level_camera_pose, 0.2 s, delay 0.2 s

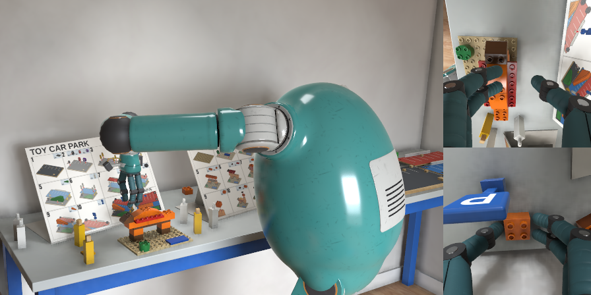R 195 693 2265, -3 100 6, -86 0 -51, 36, tips 0 -27 146, 12 27 147, -12 27 147. L -264 588 1632, -1 100 0, -58 -1 81, 36, tips 0 27 146, 12 -26 147, -12 -26 147. Base. Camera 714, 1 25 97, 100 -3 0
R549673816497600506414500449036t500500500i500500500m500500500 L434647658499600500442499581036t500500500i500500500m500500500 B500500500

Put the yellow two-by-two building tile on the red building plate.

R549673816497600506414500449014t500506500i500493500m500493500
